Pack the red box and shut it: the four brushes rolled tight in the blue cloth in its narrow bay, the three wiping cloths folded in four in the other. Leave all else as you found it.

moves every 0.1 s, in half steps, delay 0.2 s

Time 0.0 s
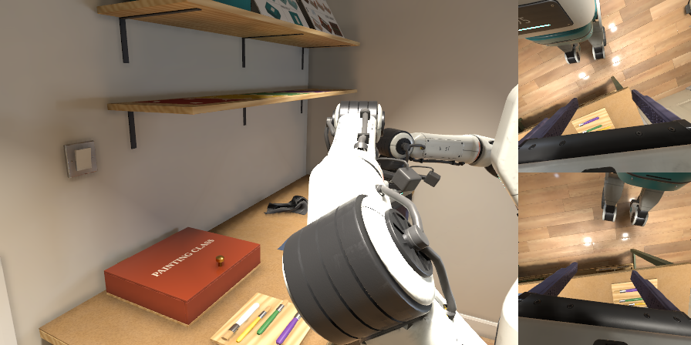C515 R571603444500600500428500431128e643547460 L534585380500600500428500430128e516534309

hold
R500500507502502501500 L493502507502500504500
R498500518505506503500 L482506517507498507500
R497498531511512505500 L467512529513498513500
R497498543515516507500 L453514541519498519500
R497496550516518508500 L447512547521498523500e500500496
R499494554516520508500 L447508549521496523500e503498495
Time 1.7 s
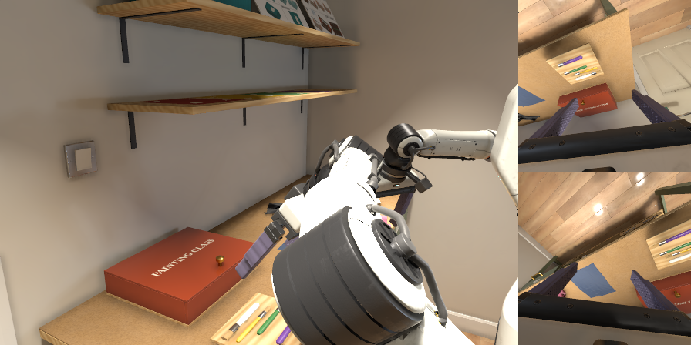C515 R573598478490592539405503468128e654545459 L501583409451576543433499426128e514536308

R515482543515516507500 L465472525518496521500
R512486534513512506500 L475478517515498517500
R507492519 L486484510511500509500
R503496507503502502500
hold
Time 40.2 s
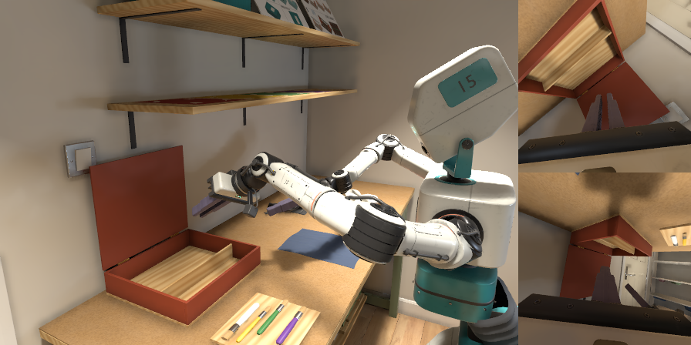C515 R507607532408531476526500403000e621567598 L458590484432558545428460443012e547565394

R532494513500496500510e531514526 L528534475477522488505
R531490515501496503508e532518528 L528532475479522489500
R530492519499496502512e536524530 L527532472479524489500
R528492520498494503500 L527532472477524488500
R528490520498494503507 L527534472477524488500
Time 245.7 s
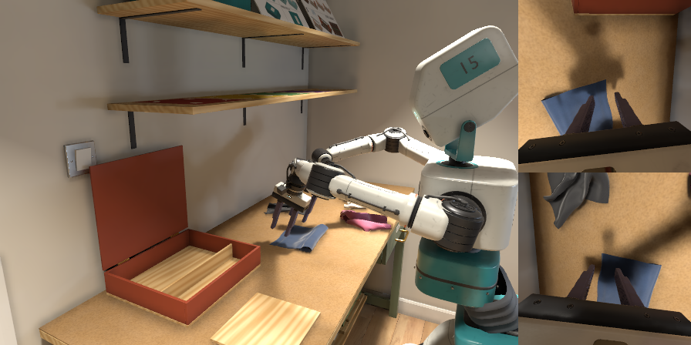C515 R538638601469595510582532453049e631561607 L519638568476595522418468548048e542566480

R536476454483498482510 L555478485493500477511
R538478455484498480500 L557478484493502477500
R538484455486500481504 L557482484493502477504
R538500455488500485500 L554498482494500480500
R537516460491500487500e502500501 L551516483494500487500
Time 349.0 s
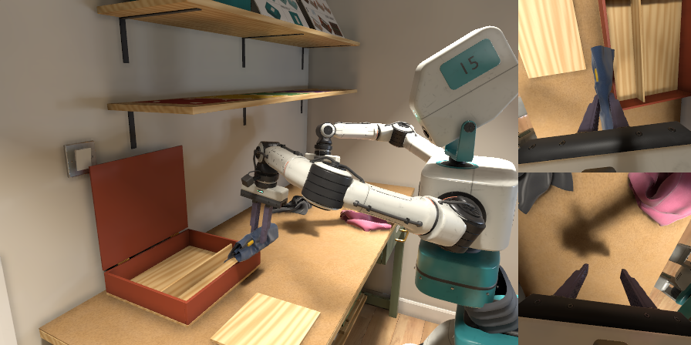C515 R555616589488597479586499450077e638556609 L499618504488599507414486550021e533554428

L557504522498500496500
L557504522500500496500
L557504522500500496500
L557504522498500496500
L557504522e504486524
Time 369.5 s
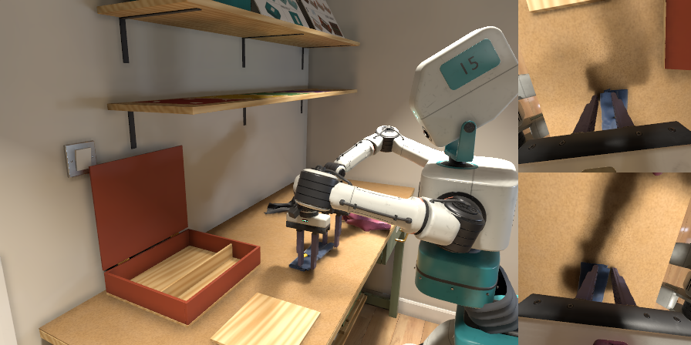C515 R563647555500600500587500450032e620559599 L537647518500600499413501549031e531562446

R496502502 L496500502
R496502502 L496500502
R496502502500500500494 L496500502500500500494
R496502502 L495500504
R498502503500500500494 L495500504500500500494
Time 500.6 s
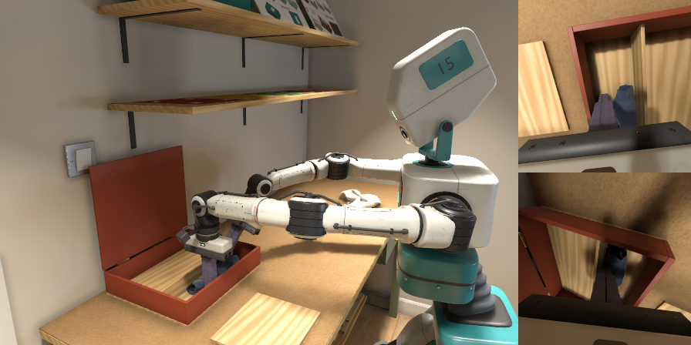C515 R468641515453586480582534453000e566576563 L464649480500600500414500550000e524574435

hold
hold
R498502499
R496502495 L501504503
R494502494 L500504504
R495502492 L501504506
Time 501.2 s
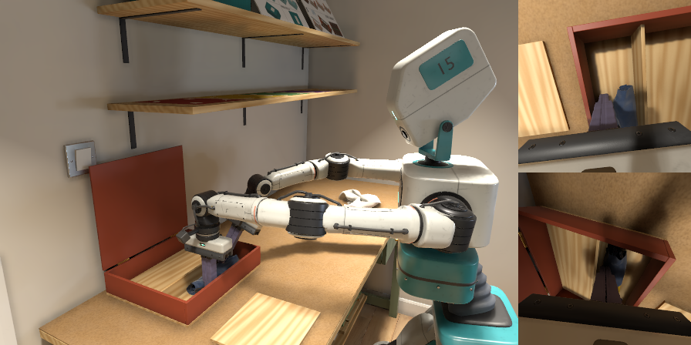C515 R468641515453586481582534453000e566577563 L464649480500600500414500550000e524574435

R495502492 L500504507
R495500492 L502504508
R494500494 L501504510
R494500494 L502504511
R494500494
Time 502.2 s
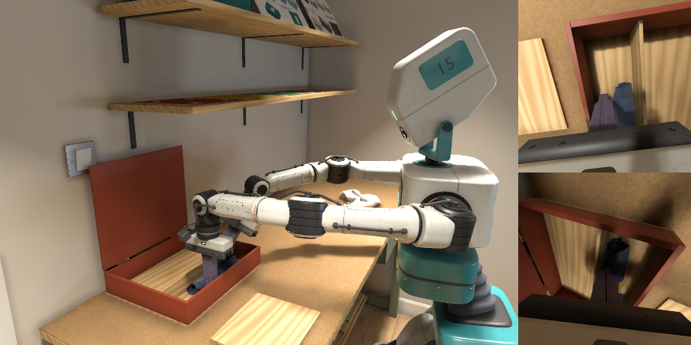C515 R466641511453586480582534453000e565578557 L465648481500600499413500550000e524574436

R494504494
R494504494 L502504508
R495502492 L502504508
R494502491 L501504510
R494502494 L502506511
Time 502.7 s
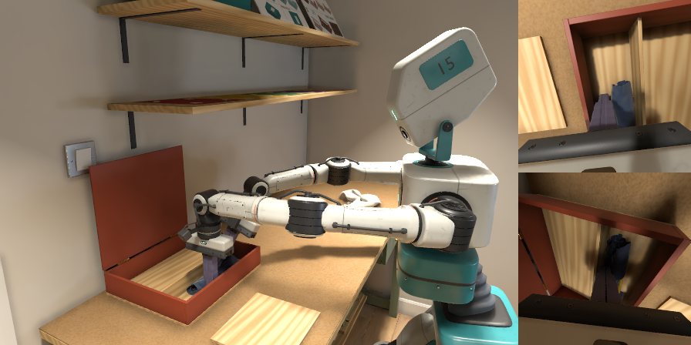C515 R465641510453586480582534453000e565579554 L465648482500600499413500550000e524574437

R496500495
R494502494 L502504511
R494502494 L502504511
R493502493 L502506511
R494502491
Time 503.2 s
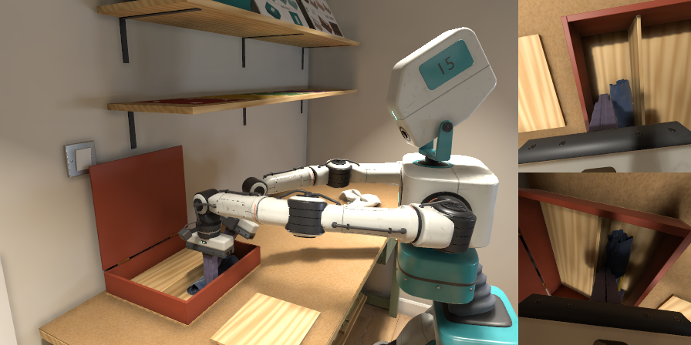C515 R464641508453586480582534453000e564580550 L465648483500600499413500550000e524574438

R494502494 L504504509
hold
hold
hold
hold
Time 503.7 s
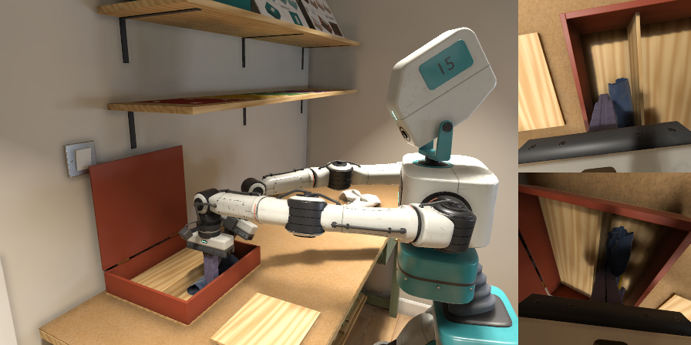C515 R463642507453586480582534453000e565580547 L465648484500600499413500550000e524574439

hold
hold
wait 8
R501496503
R504492505
R508488510
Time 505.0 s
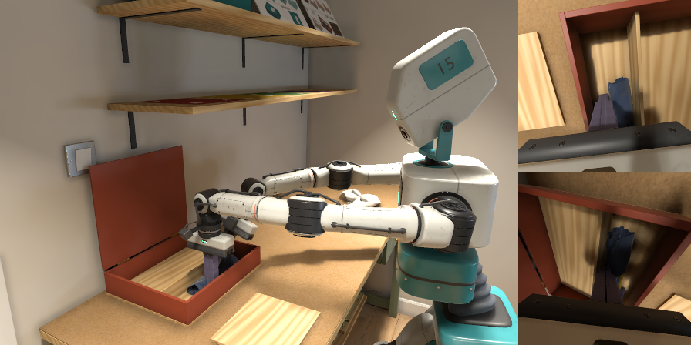C515 R463642507453586480582534453000e565580547 L465649484500600500413500550000e524574439

R512486515
R514492519
R517500522
R517502522
R516502524
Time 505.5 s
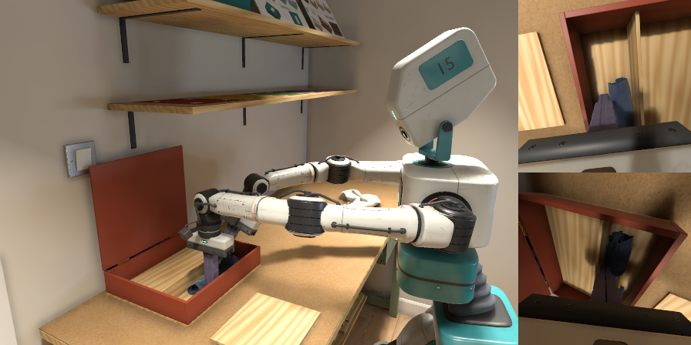C515 R465639510452586480581534453000e565577556 L465649484500600500413500550000e524574439

R514502519
R510502514
hold
hold
hold
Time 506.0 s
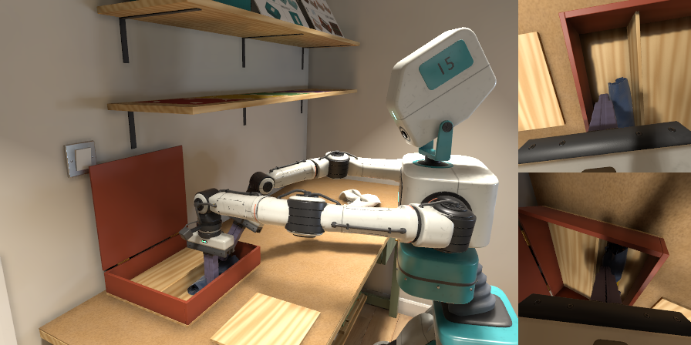C515 R469639515452586480581534453000e566576566 L465649484500600500413500550000e524574439

R500502500
R500504500
R500506500
R499506502
R499506502
R500506500
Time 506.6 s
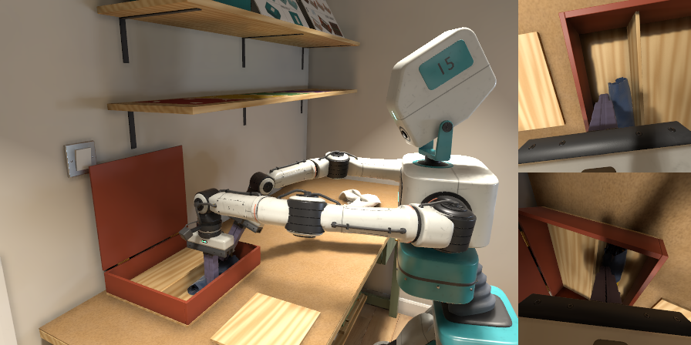C515 R469640515453586480582534453000e566576566 L465649484500600500413500550000e524574439

R500506500500502500500
R500506500
R500506500
R500506500
R500506500
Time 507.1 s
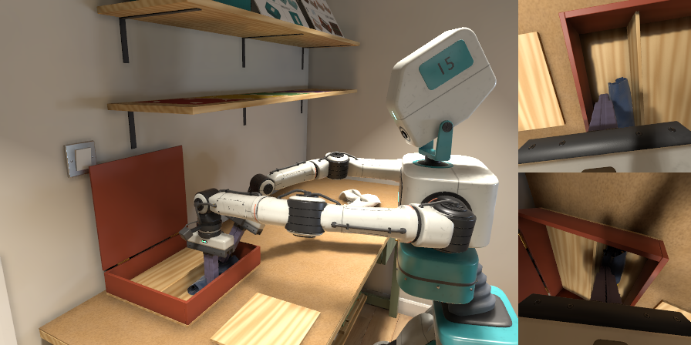C515 R469641515452586481581534453000e566577566 L465649484500600500413500550000e524574439

R500506500
R499506502
R500500500 L500500500500500500500
hold
hold
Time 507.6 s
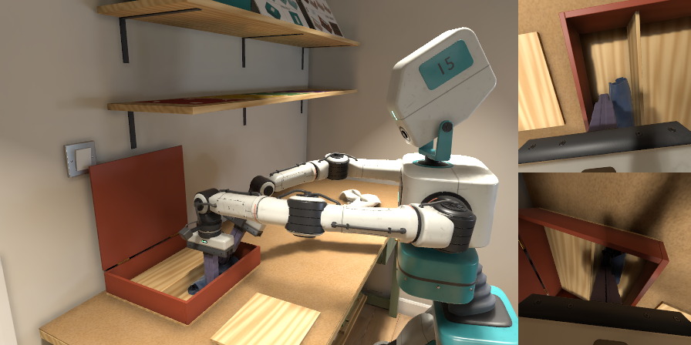C515 R469642515452586480581534453000e566577566 L465648484500600500413500550000e524574439

hold
hold
hold
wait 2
R499502502
R499504502
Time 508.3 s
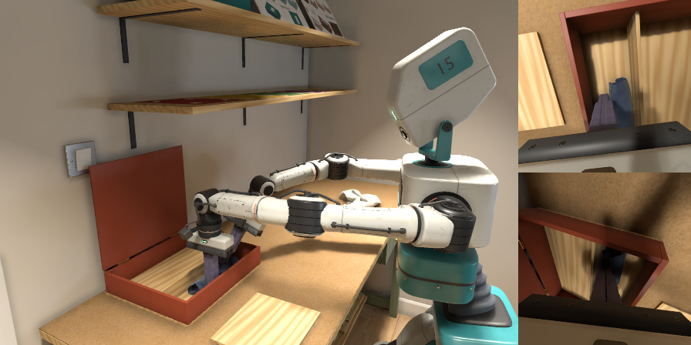C515 R469642515453586481581534452000e566577566 L465648484500600500413500550000e524574438

hold
hold
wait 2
L499498502
L500498504
L500498507
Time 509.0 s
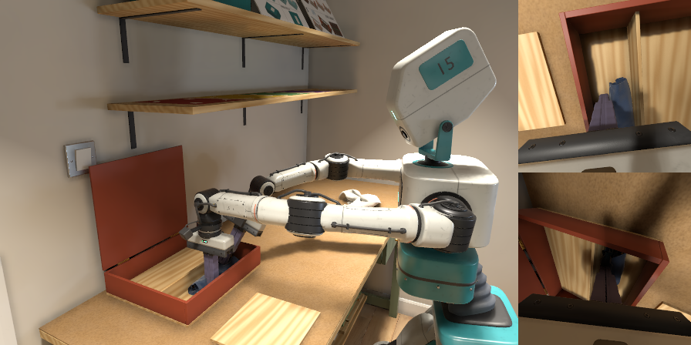C515 R469642515452586480581534453000e566577566 L465648484500600500413500550000e524574438

L502500508
L503502507
L503502507
L502500508
L502500508
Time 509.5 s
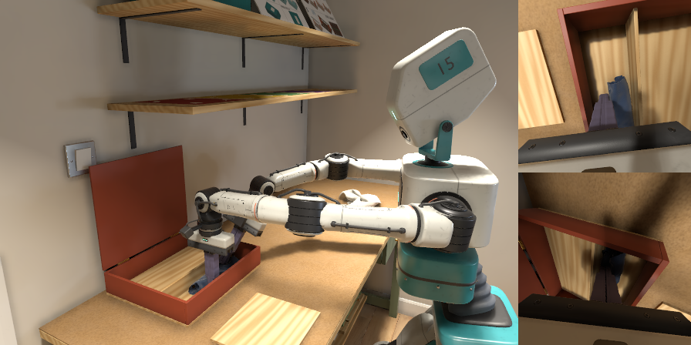C515 R469642515452586480581534453000e566577566 L465648486500600500413500550000e524574440

L502500508
L502500508
L502500508
L503502507
L503502507
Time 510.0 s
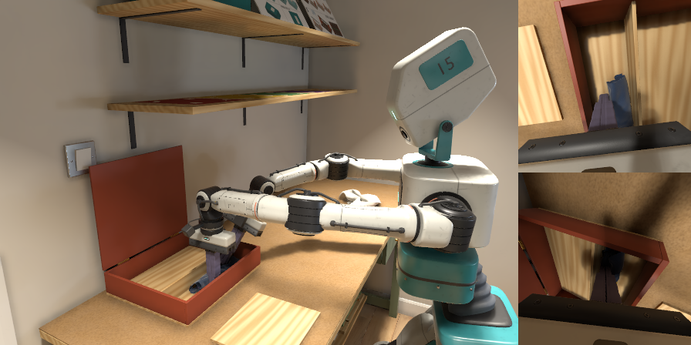C515 R469642515452586480581534453000e566577566 L466648488500600500413500550000e524574441

L502500508
L502500508
L500500507
L501502506
hold
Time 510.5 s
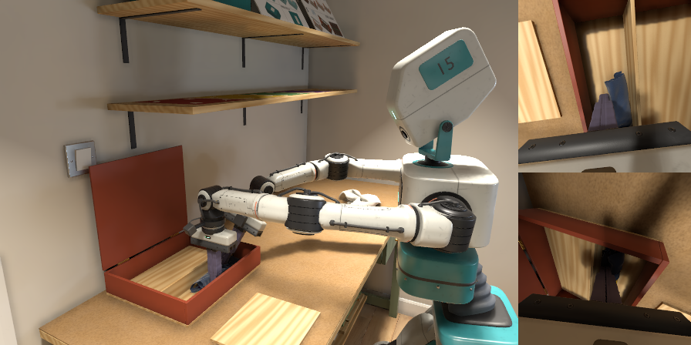C515 R469642515452586481581534452000e566577566 L467648490500600500413500550000e524574442

hold
L498500499
hold
hold
hold
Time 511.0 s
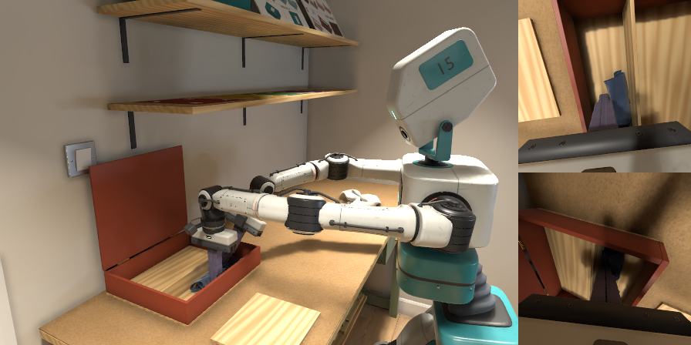C515 R469642515452586481581534453000e566577566 L467648491500600500413500550000e524574443

hold
hold
hold
hold
hold
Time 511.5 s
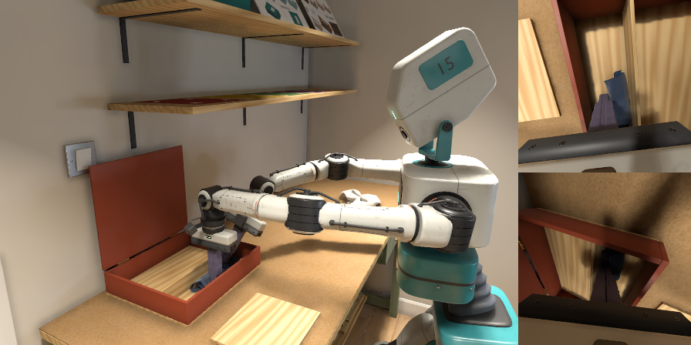C515 R469642515452586481581534453000e566577566 L467648491500600500413500550000e524574443

R502492501 L501488498501500498500
R506482502 L500476496504500498500
R510468504499500497500 L500460493504500498500
R512458503498500496500 L503450492506500499510
R512456503496502495500 L497446501512504503500
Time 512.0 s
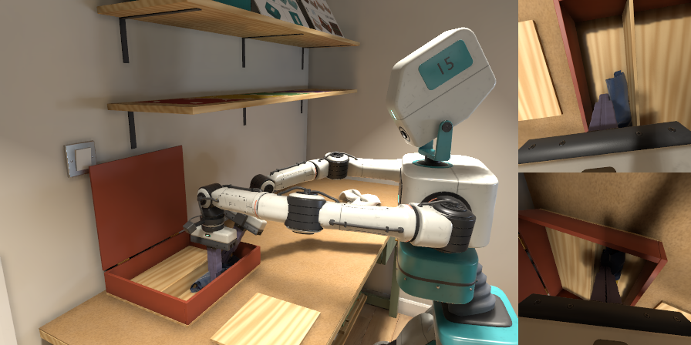C515 R470641516452586481581534452000e566576567 L467646490501600501413500550000e524573442

R512456500495506492500 L491446506522508507521e503476454
R512456500495508492500 L489444510525512509500e506476449
R512456500495508492500 L491446511524512511526
R511466502497508493500 L493456512518508509500
R507476500498506496500 L493468507513506506500
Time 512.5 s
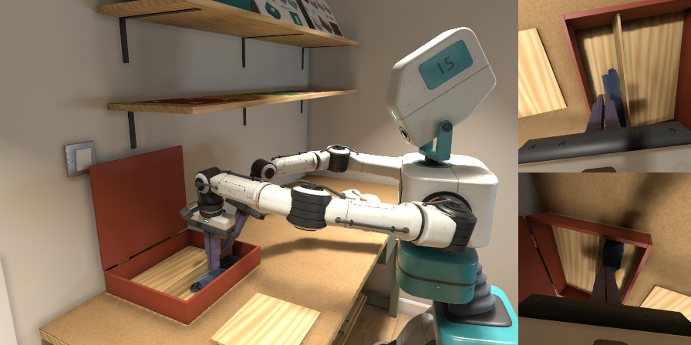C515 R473629516456588479581528448000e567570568 L466631491497599515417489554014e525567432

R503488499 L497484505508504503500
hold
hold
hold
hold
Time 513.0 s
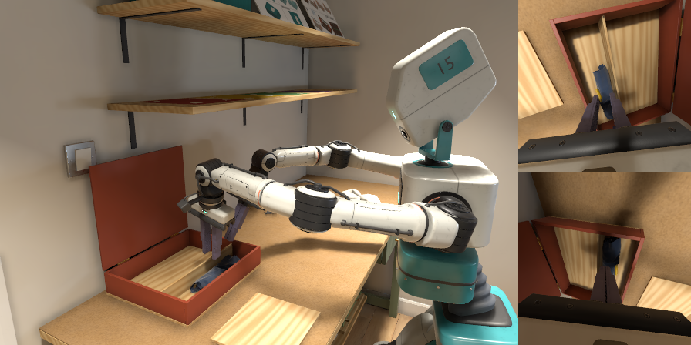C515 R475623516458588479579525444000e568568568 L464624492493596526420479557026e526566427

hold
L500504500
hold
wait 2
B500500505
B500500519
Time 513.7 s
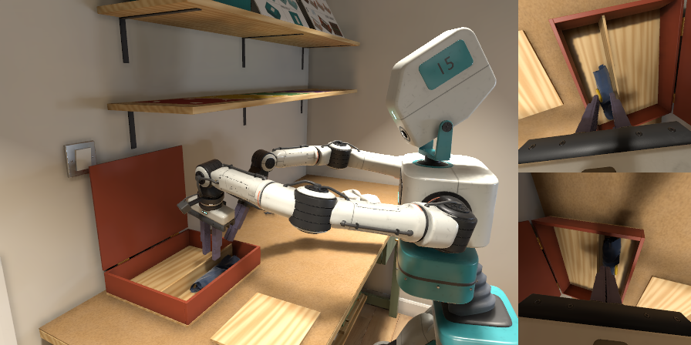C515 R475623516458588479579525444000e568568568 L464624492494596526420479557026e526566427

L501500498 B500500537
R500500496501500498500 L500500496 B500500549
B500500550
B500500541
B500500523
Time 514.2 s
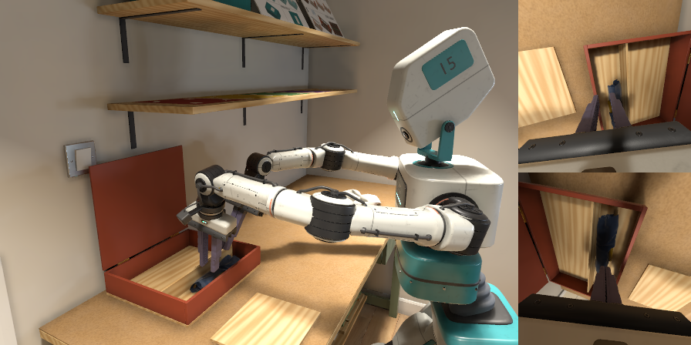C515 R473623497461589475586524454000e560568561 L465624472490596525414479547026e533566416

L501500503
R500500504 L500500504
hold
hold
hold
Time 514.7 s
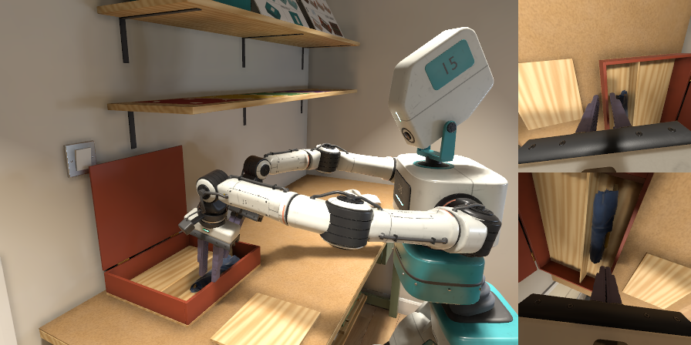C515 R472623488463589473588524459000e555568555 L466624463489596524411479542026e539566409

hold
L499500502
R499502502498500499500 L496502510
R498506506496502500500 L493506522497502501500
R496510510493504500500 L488510537494506501500
R497512512491502499500 L484512547493506500500
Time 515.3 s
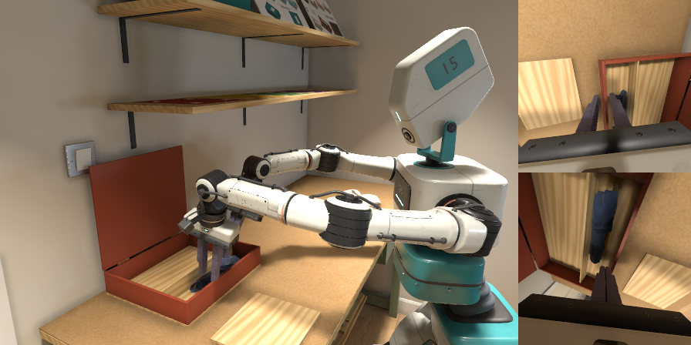C515 R472623488463589472588524459000e555568555 L466625464489596524412480542026e538566410

R497512512492502497500 L481512549493506500500
R495512511492504497500 L482514548494506501500
R496512510489504498500 L484518544494504501500
R497512512489504498500 L484524540494504501500
R497512512491504499500 L490538531
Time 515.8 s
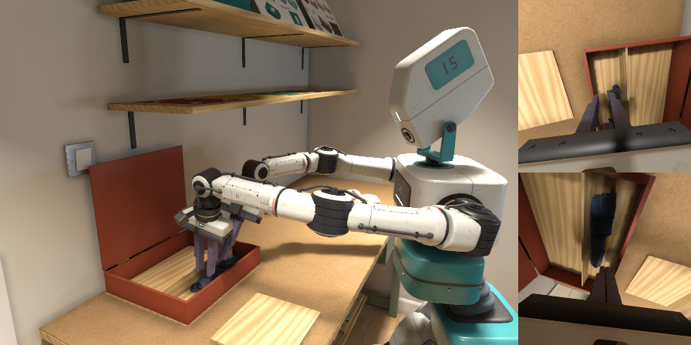C515 R471627491463587466587519454000e555571560 L462628477490598519414482548026e535568427

R496512510491502499500 L493546522497500501500
R497510508494502498500 L494542513
R497506508496502500500 L495530511
R498502503 L498514503
R500502500
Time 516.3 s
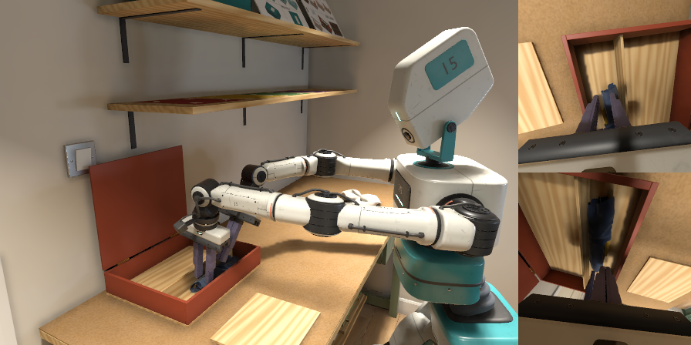C515 R471630494463584461586514451000e555575566 L460638483491598516415484550026e534574440

hold
L500500500
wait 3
R502500501 L499498502
hold
R499500502
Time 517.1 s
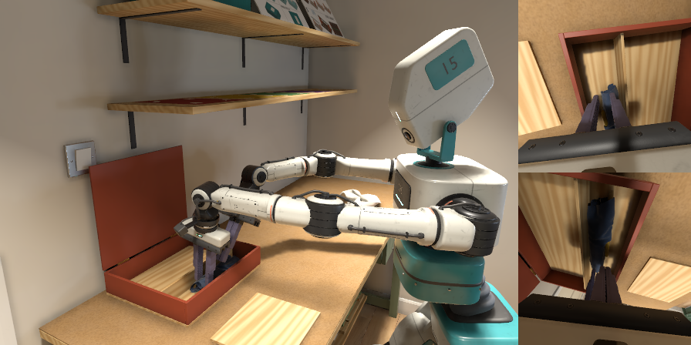C515 R471630495463584460586514450000e555575567 L459639484490598516415483550026e534575441

hold
hold
L500504500
L500508500498500499500
L500514500
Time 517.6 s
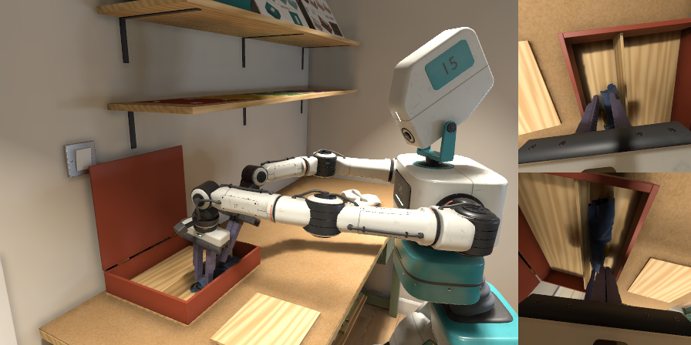C515 R471630495463584460586514450000e556575567 L459639484490598516415483550026e534575441

L502516501
L502518501
L500518500499500502500
L499518502
L500516500
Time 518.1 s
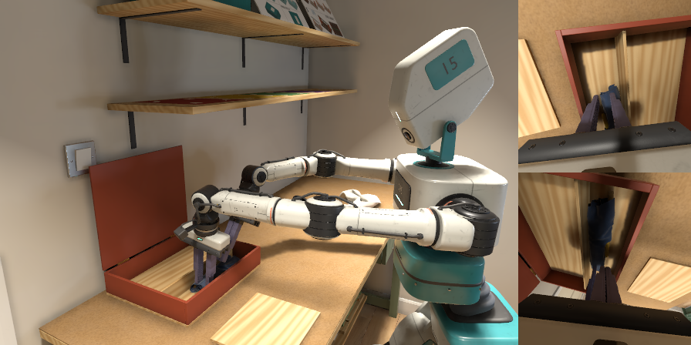C515 R471630495463584460586514450000e556575567 L460643484491598516415484550026e534577442

L502514501
L502510501
L500508500
hold
hold
